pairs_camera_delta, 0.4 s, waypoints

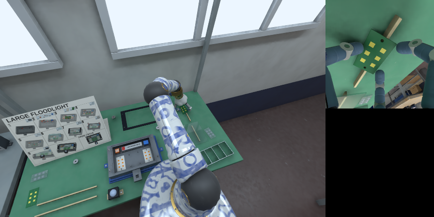R 161 -6 1024, 36 51 78, 89 -44 -12, 59, tips 0 -37 139, 32 19 139, -32 19 139. Base. Camera 1604, 0 -64 -77

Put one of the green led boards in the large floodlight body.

position x=+2 y=+2 z=+3 rotation rx=+0.1 ry=+0.4 rz=-0.1 grip=-11 thumb thumb_x=+0 thumb_y=+5 thumb_z=-1 index index_x=-5 index_y=-3 index_z=+0 middle middle_x=+5 middle_y=-3 middle_z=+0 | base forward=+0 left=+0 turn_left=+0.0
